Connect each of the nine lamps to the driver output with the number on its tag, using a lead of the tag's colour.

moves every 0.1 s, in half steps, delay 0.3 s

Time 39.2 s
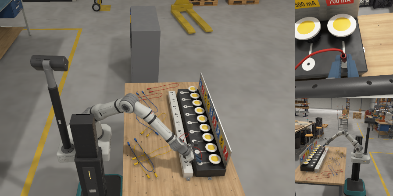C538 R595846531572570503504500400012e482754564

R501532502
R501534502
R501530502
hold
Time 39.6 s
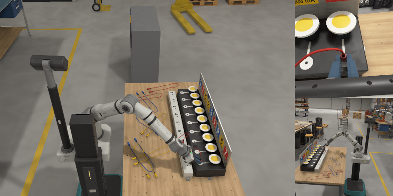C538 R595848531572569503504500400012e483754564

R501518502
R501508502
R501500502
R501496502
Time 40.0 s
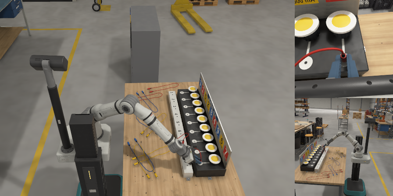C538 R595848531573568503504500400012e483755564

hold
hold
R500496500500500500510
R500496500500500500506
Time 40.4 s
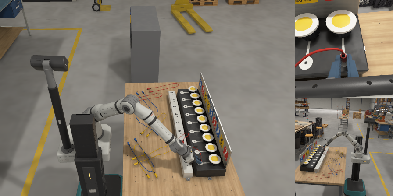C538 R595848531572570503504500400012e483755564

hold
hold
R498498501500500500515
R491494502
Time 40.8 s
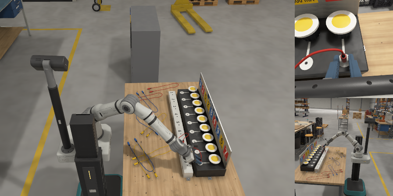C538 R595847531572570503504500400021e483754564

R483484501
R472470499
R464454500
R456438511500494503500
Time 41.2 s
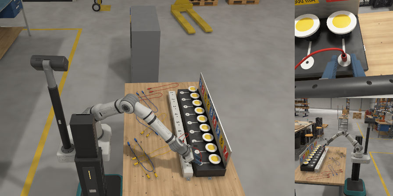C538 R593846531572570503504500400033e481753564

R452430527499486508500
R447438546497468520500
R442454562494452532500
R442470572489442539500
